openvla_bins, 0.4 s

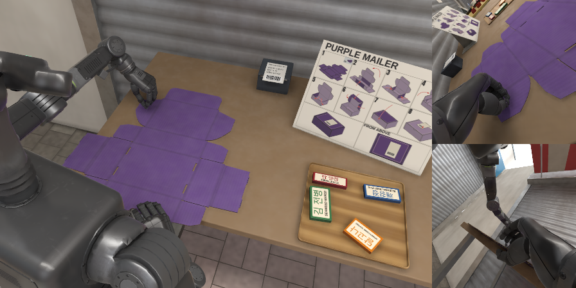R -210 203 990, -51 -29 81, -26 -84 -47, 23, tips 15 28 124, 21 66 125, 4 67 125, -12 67 122, -28 69 109. L -256 -144 1277, -6 66 75, -95 -26 16, 0, tips 15 -44 123, 22 -54 126, 4 -49 125, -12 -51 122, -27 -53 110. Base. Camera 1651, 1 -68 -74

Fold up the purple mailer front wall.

131 117 138 128 128 128 46 128 124 129 128 130 129 128 129 129 128 128 128 128 128 128 128 128 128 128 128 128 0 128 128 128 128 128 128 128 128 128 128 128 128 128 128 128 128 128 128
